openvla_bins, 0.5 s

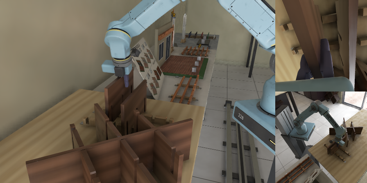R -46 -31 899, 8 79 61, 95 13 -29, 11. Base. Camera 482, 0 -92 -39

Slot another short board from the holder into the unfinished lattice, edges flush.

137 73 77 129 127 128 0 128 128 128
